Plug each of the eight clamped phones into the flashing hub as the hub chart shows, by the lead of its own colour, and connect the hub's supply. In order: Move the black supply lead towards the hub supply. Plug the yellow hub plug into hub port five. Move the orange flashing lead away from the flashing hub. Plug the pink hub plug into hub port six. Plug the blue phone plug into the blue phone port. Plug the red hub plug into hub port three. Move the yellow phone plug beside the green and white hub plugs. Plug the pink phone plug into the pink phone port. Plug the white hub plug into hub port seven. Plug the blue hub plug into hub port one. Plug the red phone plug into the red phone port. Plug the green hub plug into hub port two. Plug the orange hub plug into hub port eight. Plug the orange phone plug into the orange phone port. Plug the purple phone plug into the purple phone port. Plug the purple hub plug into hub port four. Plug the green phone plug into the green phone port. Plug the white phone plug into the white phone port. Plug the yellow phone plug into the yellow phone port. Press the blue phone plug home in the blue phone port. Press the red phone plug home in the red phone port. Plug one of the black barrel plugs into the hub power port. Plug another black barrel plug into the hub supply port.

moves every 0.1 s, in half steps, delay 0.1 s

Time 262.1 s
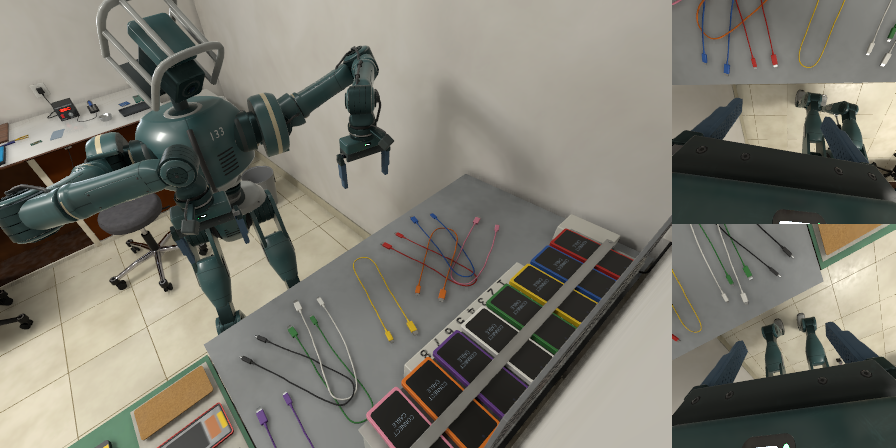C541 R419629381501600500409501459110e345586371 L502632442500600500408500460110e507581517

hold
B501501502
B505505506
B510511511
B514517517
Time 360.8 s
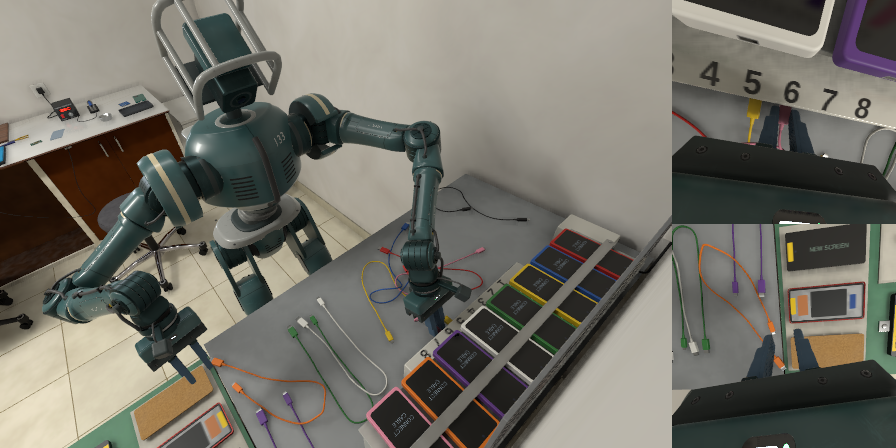C541 R411663328525594476430500428028e333643364 L536685357520595475421500439015e540607440

L503500500
L500500500
L500500500
hold
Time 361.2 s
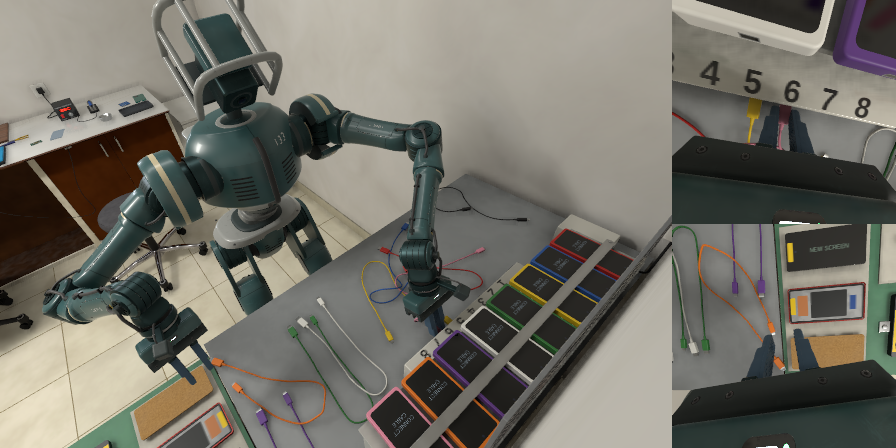C541 R411663327525594476430500428028e333643364 L536685357521594473421500439015e540607441

hold
L500500500500500500512
hold
hold
hold
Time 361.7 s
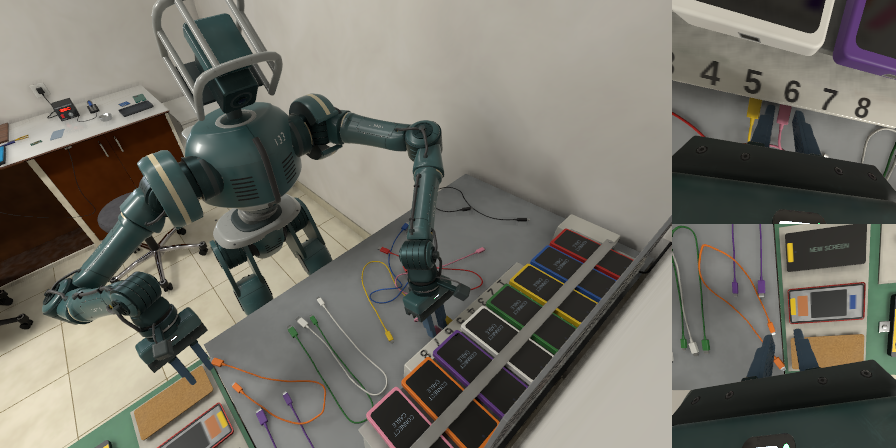C541 R411663327525594476430500428028e333643364 L536685357521594473421500439027e540607441

L498490503
L494472508
L481450523e510464520
L463436547500504500500e517450538
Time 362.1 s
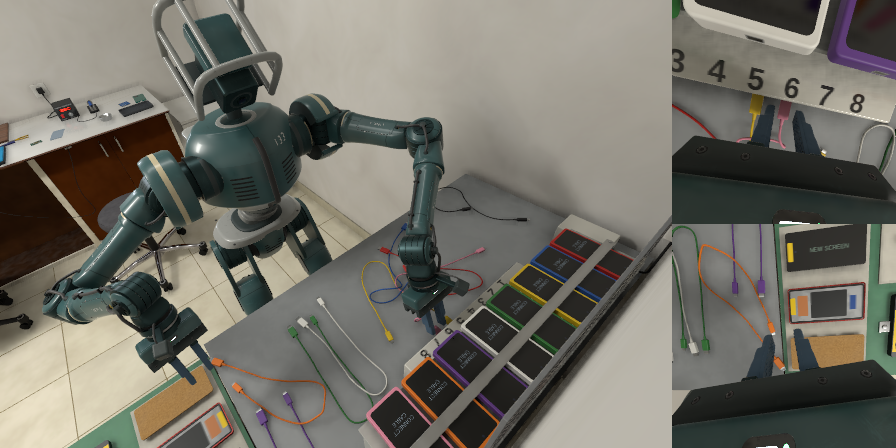C541 R411663327525594476430500428028e333642364 L534680360521594473421500439027e542603443

L444442573500506500500e522450554
L430460590500510500500e523466559
L422472599500512500500e520470560
L418476604502514501500
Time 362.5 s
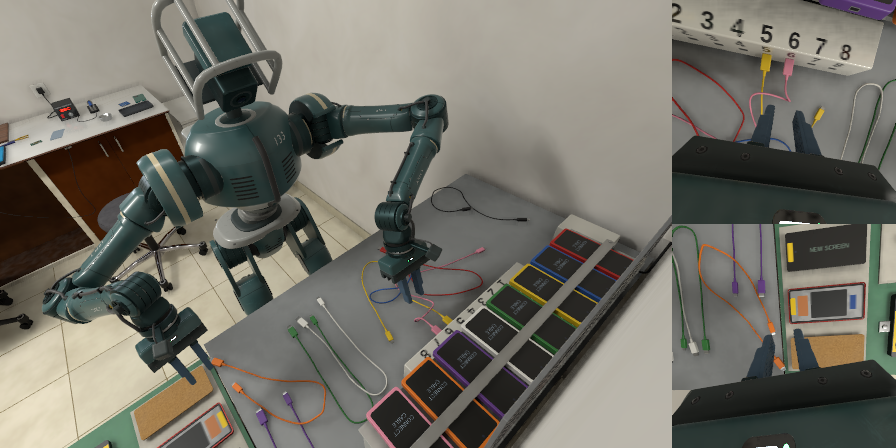C541 R411663327525594476430500428028e333642364 L522670375520594471417500444027e545596452

L423480597502512501500
L435482584502508501500
L451488563502504501500
L469492539e498490506
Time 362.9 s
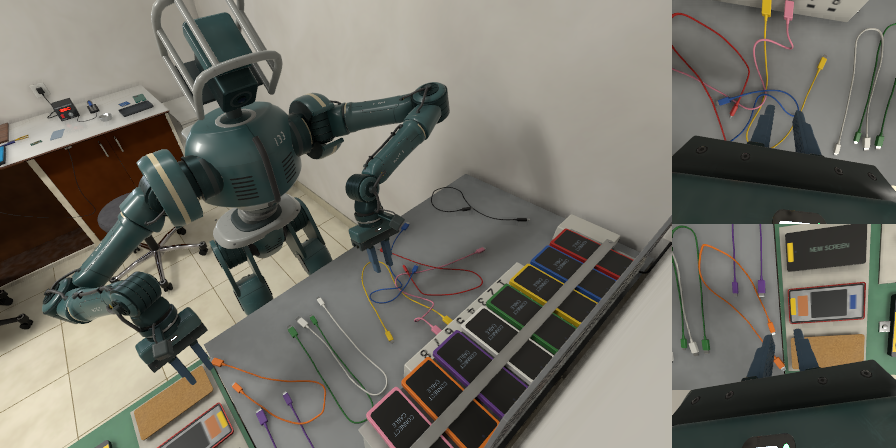C541 R411663327525594476430500428028e333642364 L507666395517594470413500450027e548593462

L482496521
L490498510
L495500506
hold
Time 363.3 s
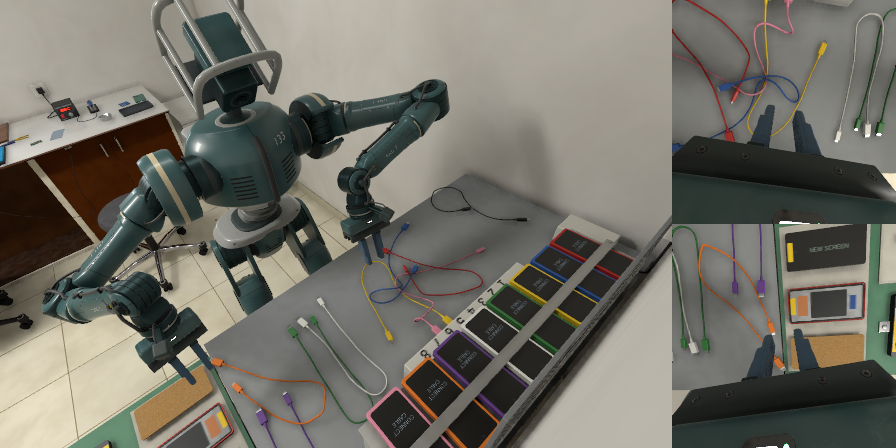C541 R411663327525594476430500428028e333642364 L504665399517594470413500450027e548591464

hold
hold
B501501503
B503505513
B506510527
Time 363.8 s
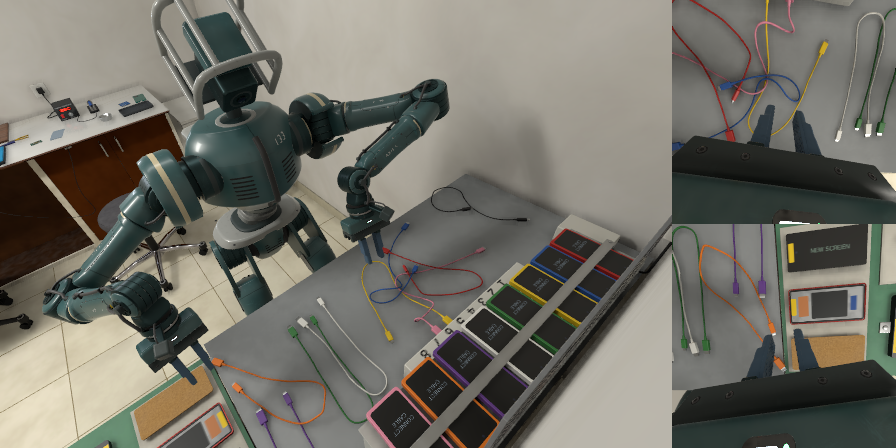C541 R412663327525594476431500428028e334642364 L504665400517594470414500450027e548591464

B509515540
B511520552
B512524562
B514526569
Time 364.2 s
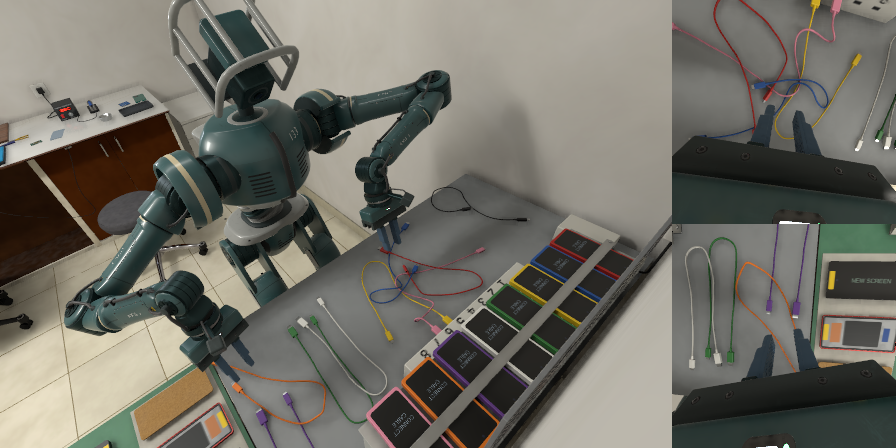C541 R442663329528594480443500418028e359642353 L522665415522594474423500437027e555591486

B515527573
B515528574
B514528573
B514526569
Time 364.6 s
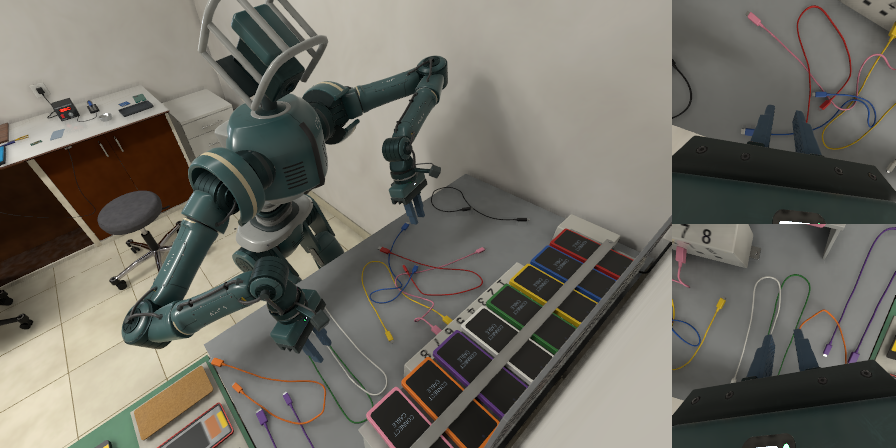C541 R478663338531594486460500408028e388642346 L540665437526594478436500423027e559591510

B513523562
B511520552
B508515540
B505510527
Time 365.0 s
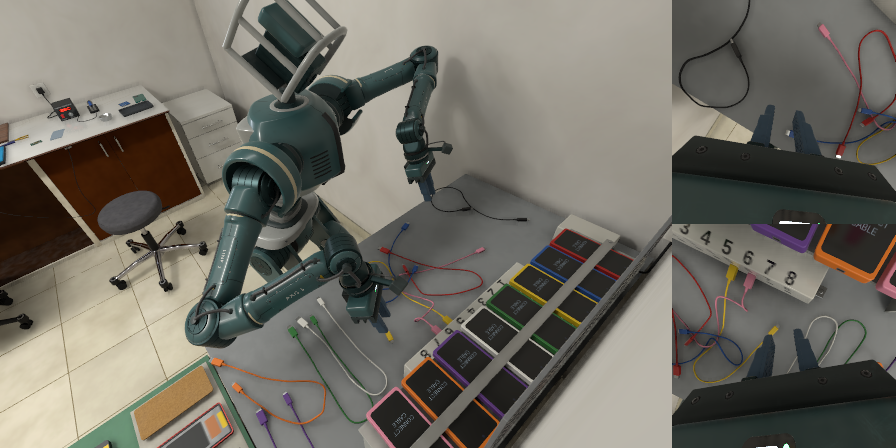C541 R511663353533594492478500403028e425642344 L553665463530594483452499412027e557591541

B503505514
hold
hold
hold
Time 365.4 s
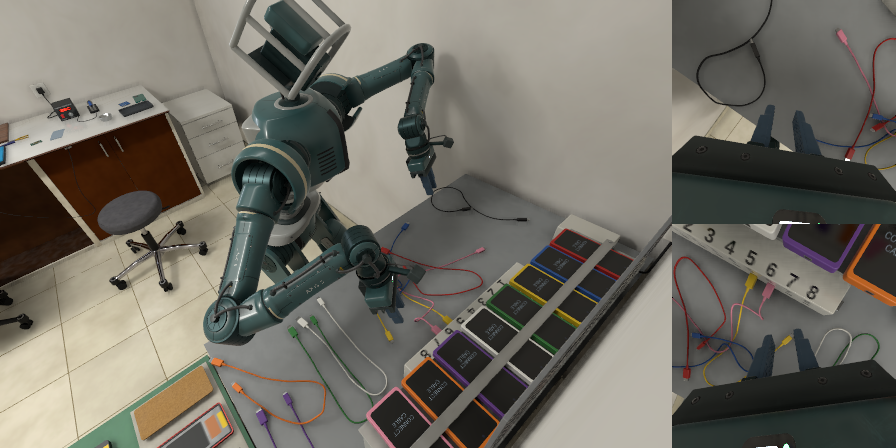C541 R515663355533594493480500402028e430642344 L554665466530594484454500411027e556591544

hold
hold
R505504519500496500496 L507500523500498500500
R511510541500488500500 L515500552
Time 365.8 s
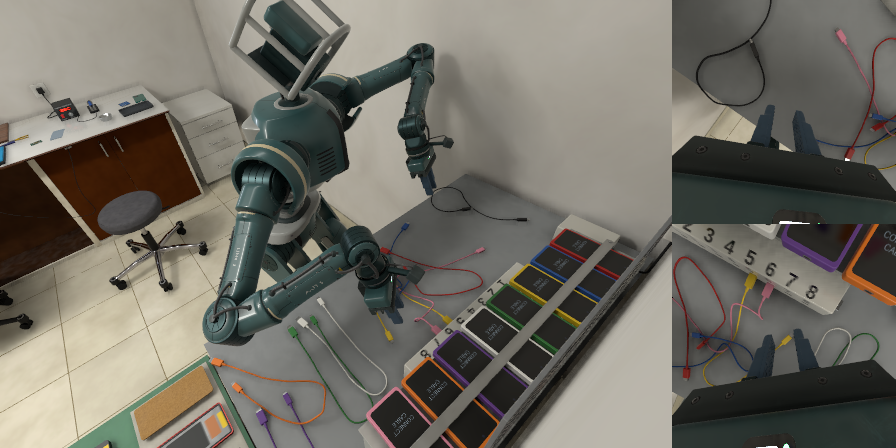C541 R515663356534594493480500402027e429642344 L554665466530594484454500411027e557591544

R520514563500472500500 L527500588
R524516574500454500500 L538502616
R523518579500438500500 L541502632e401534638
R523518577500432500500 L541500636e384540628
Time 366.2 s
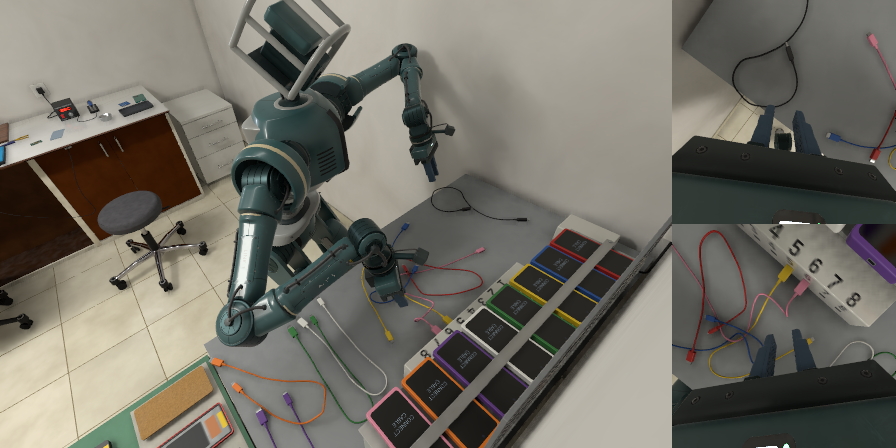C541 R519666369534594502506500400024e435645344 L561665486530594484455499411027e547595565

R521516573502428499500 L536500628502502499500e381550605
R520516569502428499500 L533502614
R522518569500428500500 L526502580503500501500
R523516571500428500500 L515500546
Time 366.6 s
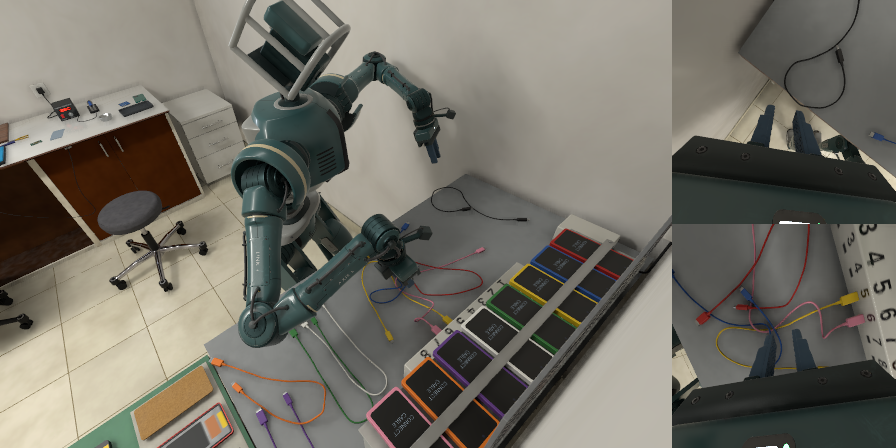C541 R524670385528594519556500417024e445649346 L568665512530594483454499411027e522605588

R523518572500430500500 L509500522
R524520574502434499500 L504500511
R521524573502444499500
R519528566499460498500
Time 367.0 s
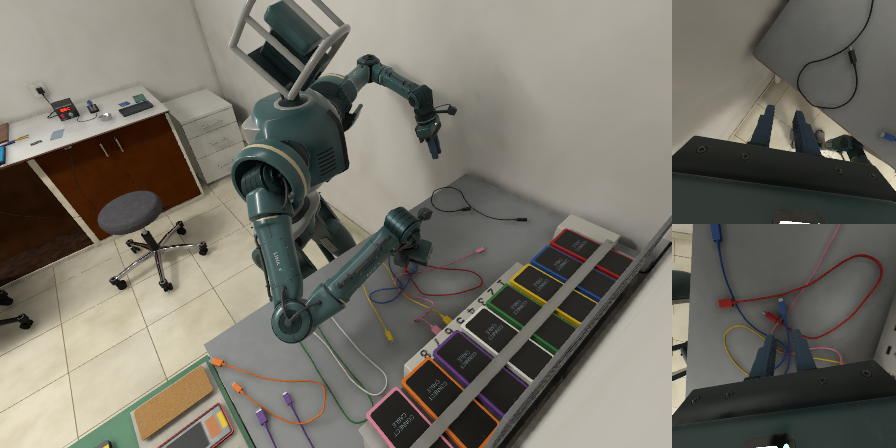C541 R529674401515594531589500455024e459654351 L570665516530594484454500411027e517608590

R513526546499478498500 L500500500
R508522527
R504516511
R501508504
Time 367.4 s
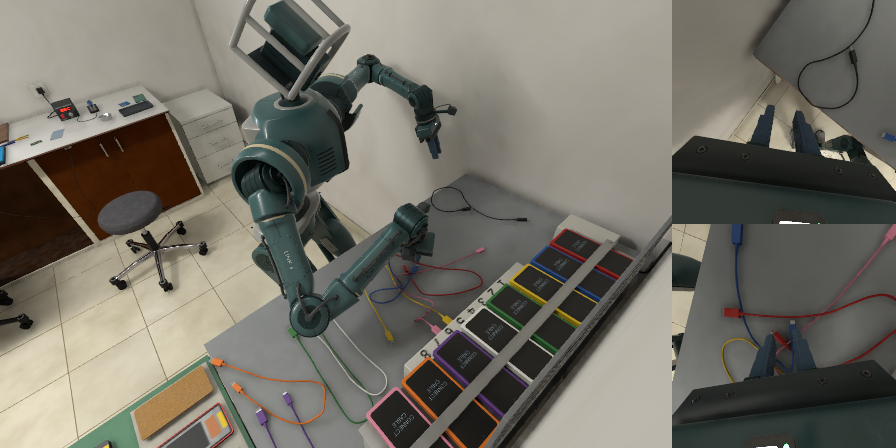C541 R532680410511594532595500469024e467657356 L570665516530594484454500411027e517608590

R501504502
hold
hold
hold
R510520498500514500494
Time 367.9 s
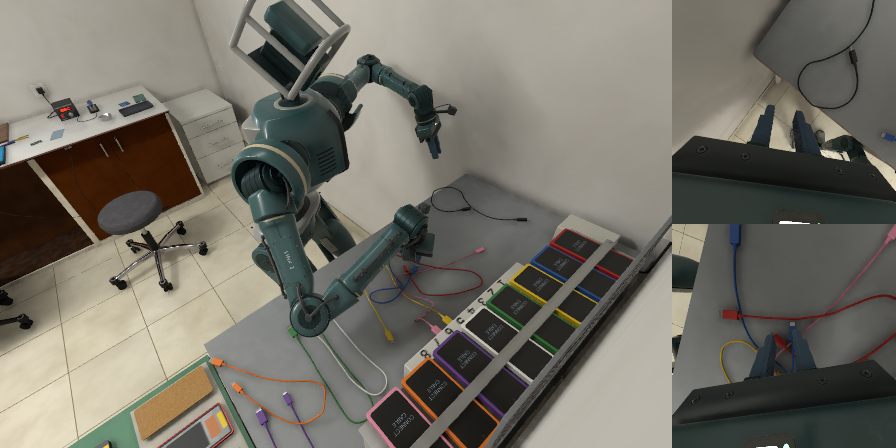C541 R532681411511594532595500468024e467658356 L570665516530594484454500411027e517608590

R521538499500526500500
R517536500501526502500
R509524501500518500500
R502512499500510500500
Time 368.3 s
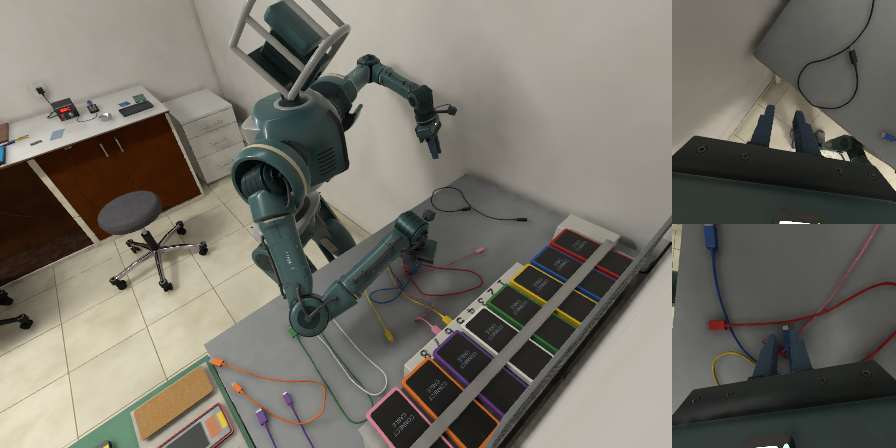C541 R535686410515594531590500455018e465660358 L570665516530594484454500411027e517608590

hold
hold
hold
R502502499
R503506501499498498500
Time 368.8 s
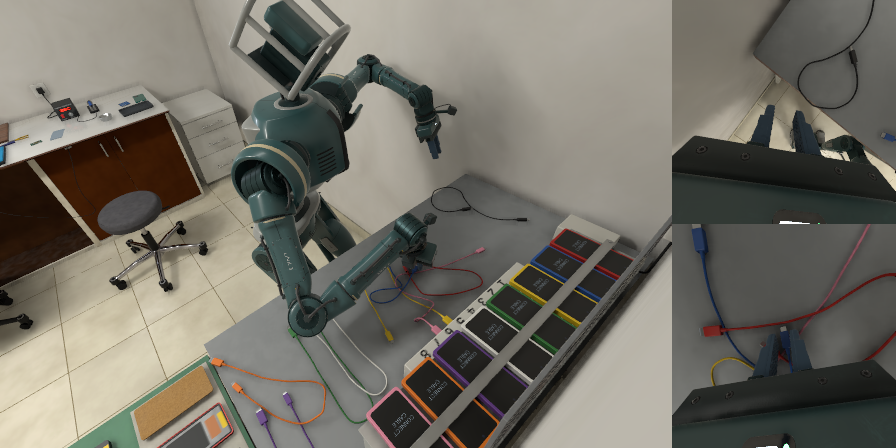C541 R535688410516594530588500452018e464661358 L570665516530594484454500411027e517608590

R501510502
R500512500
R500512500
R500512500
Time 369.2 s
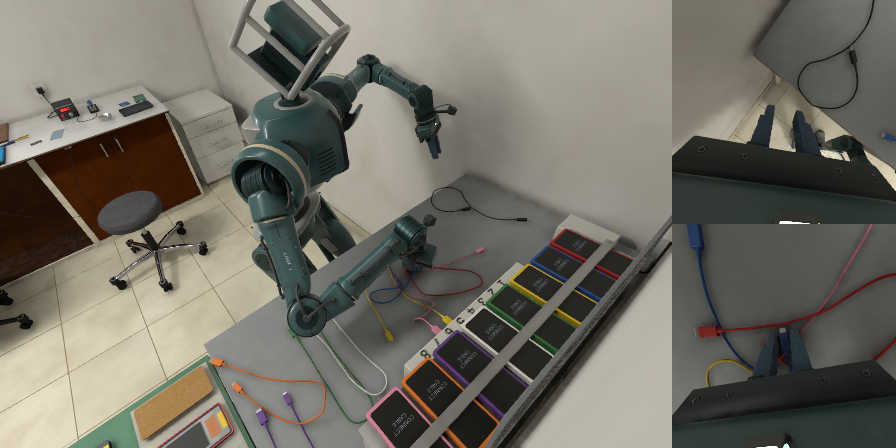C541 R535691410517594530588500452018e464662359 L570665516530594484454500411027e517608590

R500512500
R500500500
hold
hold
